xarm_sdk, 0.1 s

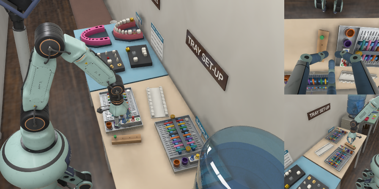R 340 48 105, 3 3 -100, 38 93 4, 20, tips 0 -18 146, 15 9 146, -16 9 146. Base. Camera 319 -925 1168, 10 73 -67, 99 -15 -2
arm.set_servo_cartesian([340.2, 48.4, 104.7, 177.6, 0.7, 157.8])
arm.set_gripper_position(120)
arm.move_thumb(0.0, -18.3, 146.1)
arm.move_index(15.1, 9.4, 146.1)
arm.move_middle(-15.6, 9.0, 146.3)
base.move(0.0, 0.0, 0.0)

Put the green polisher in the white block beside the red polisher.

arm.set_servo_cartesian([311.6, 20.7, 91.9, 177.6, 0.7, 159.5])
arm.set_gripper_position(121)
arm.move_thumb(0.0, -17.9, 146.1)
arm.move_index(15.5, 8.7, 146.1)
arm.move_middle(-15.2, 9.4, 146.3)
base.move(-0.1, 0.0, 0.0)
